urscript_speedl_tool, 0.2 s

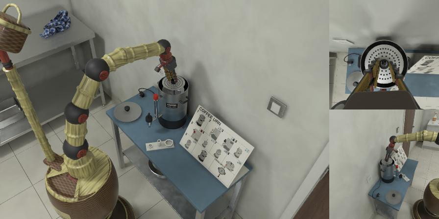R 51 1189 1411, 21 96 20, 69 -1 -72, 31. Base. Camera 1557, 0 72 69, 100 0 0

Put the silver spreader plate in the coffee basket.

speedl(in_tool([-0.023, -0.001, 0.070, 0.00, 0.00, 0.00]), a=5)
rq_move(255)
set_base([0.000, 0.000, 0.00])
